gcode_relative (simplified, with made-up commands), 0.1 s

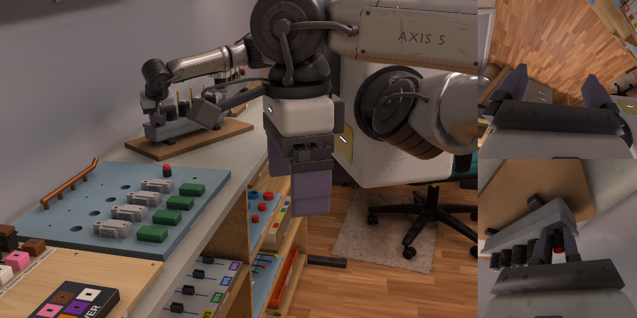R 446 -633 1007, 8 -45 -89, 98 18 0, 22. L 283 439 1239, 0 0 -100, 0 -100 0, 94. Base. Camera 417 944 1476, -13 -92 -37, -99 16 -5

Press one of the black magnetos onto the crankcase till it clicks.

T1 G91 G1 X0.2 Y0.9 Z0.1 A0.6 B0.5 C0.0 S0.0
